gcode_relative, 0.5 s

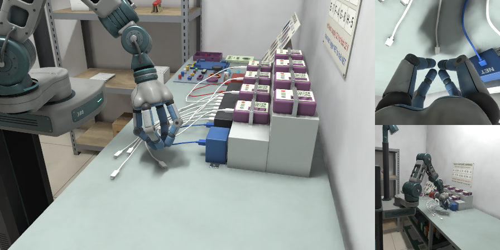R 471 -109 871, 31 -28 -91, 95 10 30, 15, tips 0 -18 156, 14 0 154, 0 16 154, -15 0 154. Base. Camera 743 -795 1276, -26 86 -44, 96 28 -1

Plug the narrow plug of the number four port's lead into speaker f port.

G91 G1 X-1.1 Y0.8 Z-21.9 A-3.0 B2.1 C0.0 S25.6
